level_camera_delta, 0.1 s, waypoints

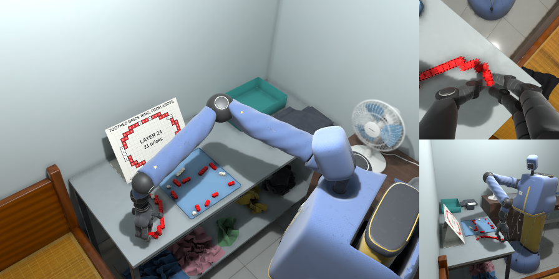R -226 1493 957, 4 100 -2, -26 -1 -97, 8, tips 0 -17 177, 15 17 178, -15 9 178. Base. Camera 2320, 2 69 72, 100 -3 0

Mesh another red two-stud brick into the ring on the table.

R498501501500500501492t500503499i500496498m500501500 B500500500
